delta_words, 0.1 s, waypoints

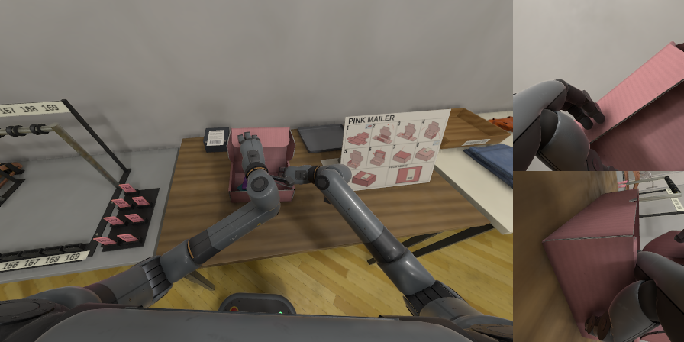R 134 567 455, -8 72 69, -100 -6 -6, 8, tips 16 34 123, 24 58 124, 6 59 124, -14 59 121. L -17 416 450, -18 68 71, 15 73 -67, 60, tips 17 -7 124, 27 -81 124, 6 -86 125, -16 -86 121. Base. Head 2 49. Camera 1381, 0 76 65, 100 0 0

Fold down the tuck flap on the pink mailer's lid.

R right 1 down 2 near 1 tipaway 2 close 2t500501500i500499500m500500500r500500500 L up 18 near 13 tipaway 1 tipleft 1 open 1t500499499i500498501m500500500r500500500 B500500500
